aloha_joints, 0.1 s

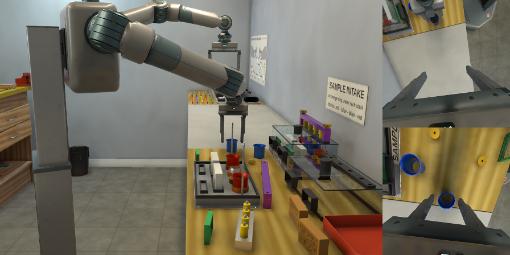R joints 67 6 -83 67 68 -85 -6, 663 27 55, 0 0 -100, -92 40 0, 78. L joints 111 28 -123 67 116 -78 93, 750 277 327, 0 0 -100, -89 46 0, 128. Torso joints 864. Base. Camera -164 -1388 483, 39 89 -22, 92 -40 0
[1.942, 0.494, -2.142, 1.166, 2.028, -1.359, 1.626, 1.00, 1.177, 0.101, -1.452, 1.167, 1.179, -1.484, -0.100, 0.61, 0.864, 0.000, 0.000, 0.000]

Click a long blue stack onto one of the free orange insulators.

[1.942, 0.493, -2.142, 1.165, 2.028, -1.359, 1.626, 1.00, 1.175, 0.107, -1.452, 1.179, 1.173, -1.479, -0.094, 0.30, 0.864, 0.000, 0.000, 0.000]
